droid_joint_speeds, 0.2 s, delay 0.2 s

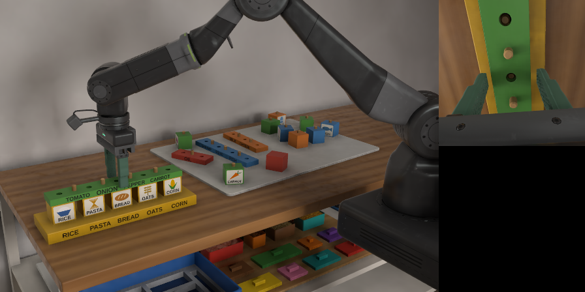R joints -55 60 53 0 67 -35, 494 508 94, 0 0 -100, 100 0 0, 60. Torso joints 531. Base. Camera -518 902 541, 79 -52 -33, -55 -83 1

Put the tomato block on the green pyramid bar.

[0.34, -0.33, 0.47, 0.00, -0.14, -0.57, 0.46, 0.000, 0.000, 0.000, 0.00]
